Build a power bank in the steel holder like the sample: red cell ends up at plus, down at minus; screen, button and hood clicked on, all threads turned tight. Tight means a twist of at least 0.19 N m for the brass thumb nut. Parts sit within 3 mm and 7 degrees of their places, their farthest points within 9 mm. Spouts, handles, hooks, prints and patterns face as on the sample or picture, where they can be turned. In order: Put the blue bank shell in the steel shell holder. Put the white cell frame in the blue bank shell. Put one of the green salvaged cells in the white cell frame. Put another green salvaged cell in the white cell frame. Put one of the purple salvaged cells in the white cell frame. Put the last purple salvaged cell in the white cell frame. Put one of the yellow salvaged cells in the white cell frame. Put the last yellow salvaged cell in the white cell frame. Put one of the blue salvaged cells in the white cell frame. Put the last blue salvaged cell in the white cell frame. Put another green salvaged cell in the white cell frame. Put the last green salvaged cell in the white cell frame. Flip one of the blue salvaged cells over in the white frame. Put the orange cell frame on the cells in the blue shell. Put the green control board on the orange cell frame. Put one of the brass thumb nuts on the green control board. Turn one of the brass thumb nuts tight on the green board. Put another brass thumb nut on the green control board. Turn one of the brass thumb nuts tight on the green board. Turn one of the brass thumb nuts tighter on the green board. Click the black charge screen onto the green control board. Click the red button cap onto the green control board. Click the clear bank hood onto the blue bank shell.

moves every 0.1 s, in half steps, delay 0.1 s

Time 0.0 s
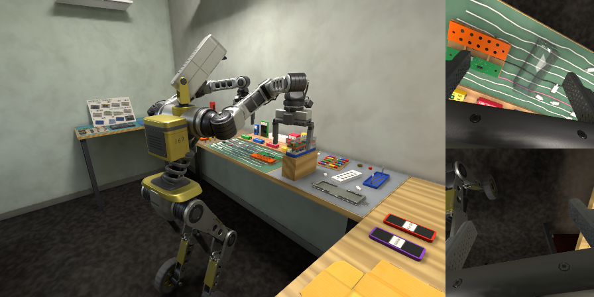C519 R561564436500600500577500436110e552520507 L528567552500600500423500564110e464522583

hold
R500494500 L500494500
R500480500e500482500 L500480500e500482500
R500464500e500464500 L500464500e500464500
R500454500e500456500 L500454500e500456500
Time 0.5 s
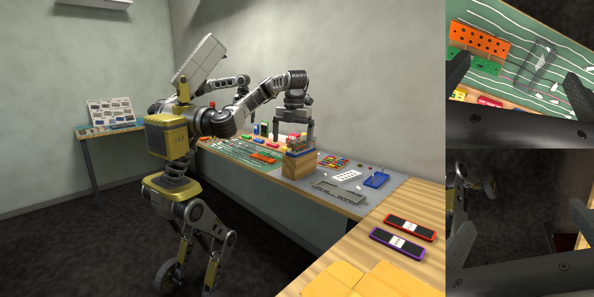C519 R561560436500600500577500436110e552518507 L528564552500600500423500564110e464520583

R500454500e500456500 L500454500e500456500
R500462500e500458500 L500462500e500458500
R500478500e501470501 L500476500e500470503
hold
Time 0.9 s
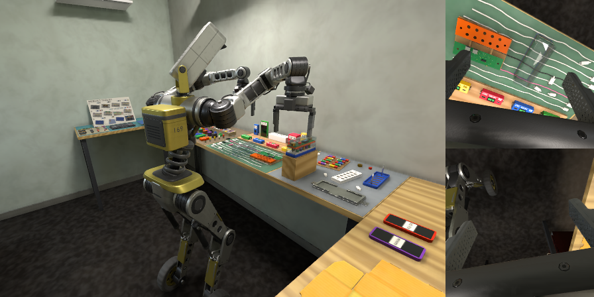C519 R561551436500600500577500436110e552508507 L528555552500600500423500564110e464510583

R500500500
L500502500
hold
hold
B500500499
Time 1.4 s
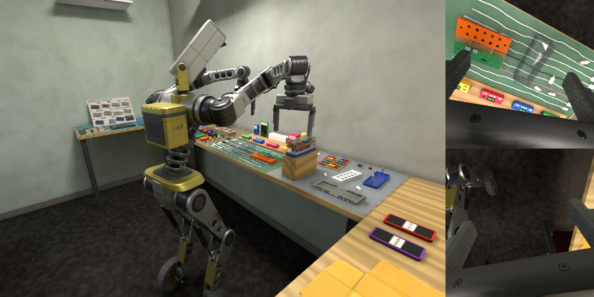C519 R561551436500600500577500436110e552507507 L528554552500600500423500564110e464509583

B500500494
B500500488
B500500481
B500500474
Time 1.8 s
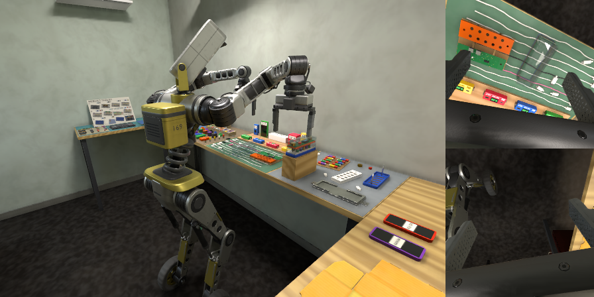C519 R560551434500600500575500434110e552507506 L530554550500600500425500566110e466509583

L501500499 B500500467
R499500499 B500500461
B500500455
B500500450
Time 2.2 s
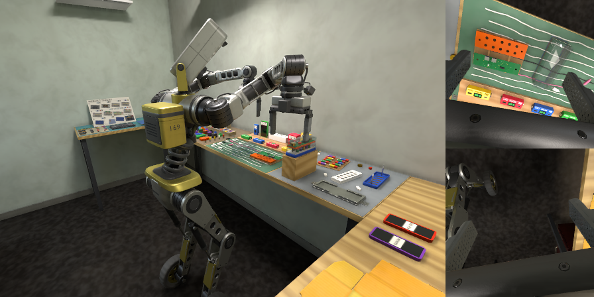C519 R553551422500600500567500426110e554507496 L536554541500600500433500574110e475509581

B500500444
B500500439
R500500497 B500500435
B500500431
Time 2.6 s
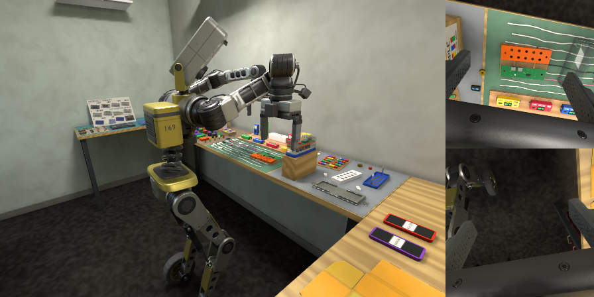C519 R540551405500600500553500415110e554507478 L544554525500600500447500585110e491509576

B500500427
B500500424
L500500497 B500500422
B500500420
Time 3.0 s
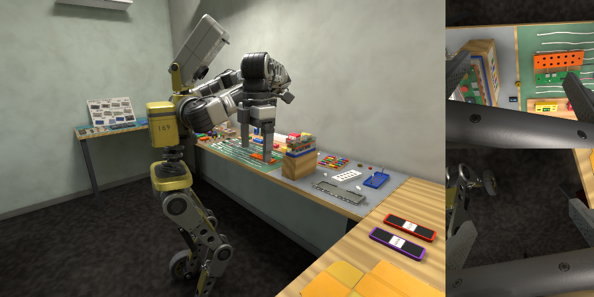C519 R519551387500600500533500406110e549506455 L551554503500600500467500594110e509509565

B500500418
B500500417
B500500417
B500500417
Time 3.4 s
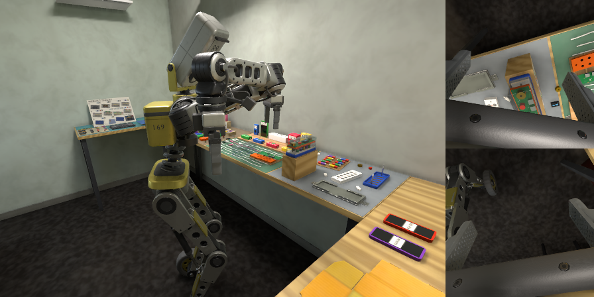C519 R492551373500600500508500400110e538506432 L551554477500600500492500600110e527509547

B500500418
B500500419
B500500421
B500500424
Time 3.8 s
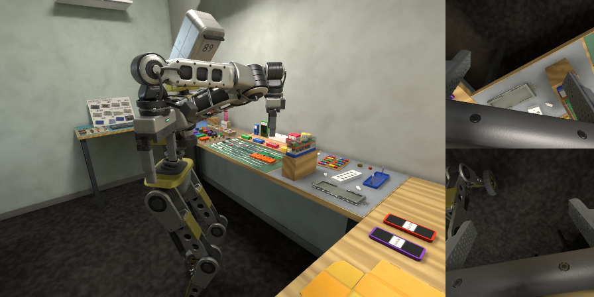C519 R462551366500600500483500402110e522506411 L546554452500600500517500598110e540509526

B500500427
B500500430
B500500434
B500500438
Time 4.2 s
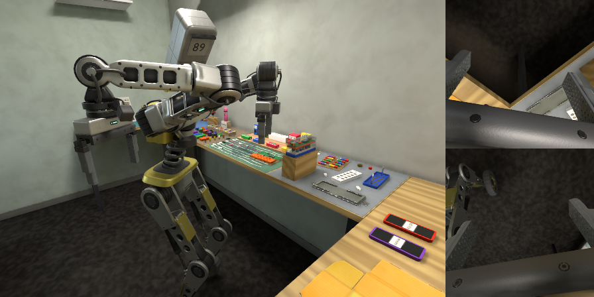C519 R435551367500600500461500408110e503506397 L536554432500600500539500592110e547509505

L501498501 B500500443
B500500449
L501500501 B500500455
R503500500 B500500461
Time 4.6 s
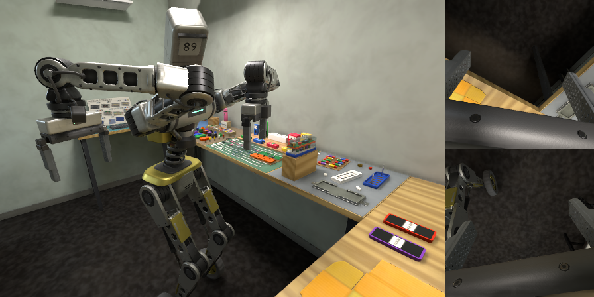C519 R415551371500600500446500416110e486506389 L525554418500600500554500584110e548509488

B500500467
B500500473
B500500479
B500500486
